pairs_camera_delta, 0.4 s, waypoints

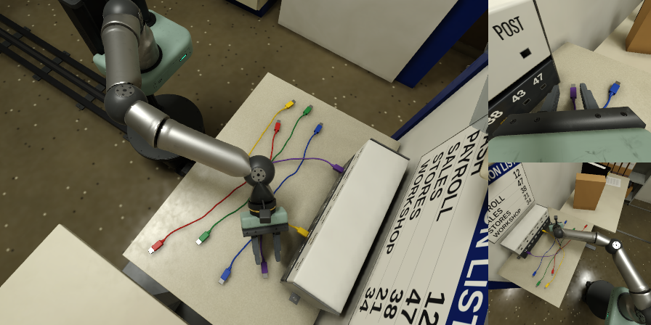R 59 239 692, 11 98 18, -99 12 -8, 40. Base. Camera 1569, 3 -39 -92

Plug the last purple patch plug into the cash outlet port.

position x=-5 y=+5 z=+0 rotation rx=+0.0 ry=+1.4 rz=+3.1 | base forward=+0 left=+0 turn_left=+0.0
